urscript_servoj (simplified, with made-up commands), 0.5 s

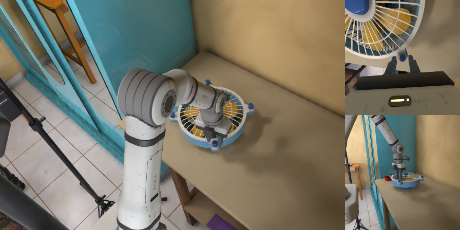R joints -14 22 123 1 35 -2, 478 104 124, 1 1 -100, 26 -97 -1, 33. Torso joints 521. Camera 20 -334 1095, 36 51 -78, 68 -72 -16
servoj([-0.2412, 0.3841, 2.1424, 0.0115, 0.6079, -0.0302])
rq_move(179)
set_torso([0.521])

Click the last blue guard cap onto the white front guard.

servoj([-0.2813, 0.2746, 1.9711, 0.0030, 0.8877, 0.0172])
rq_move(81)
